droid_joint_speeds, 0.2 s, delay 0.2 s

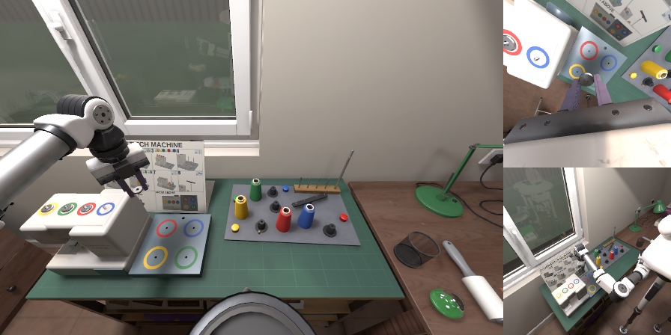R joints -97 103 76 104 73 99 126, 589 318 278, 0 -1 -100, 69 -72 1, 26. Torso joints 621. Base. Head 0 42. Camera 254 0 659, 74 0 -67, 0 -100 0

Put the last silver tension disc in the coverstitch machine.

[-0.09, -0.09, 0.09, -0.35, 0.16, 0.01, 0.48, 0.81, 0.000, 0.000, 0.000, 0.00, 0.00, 0.00]
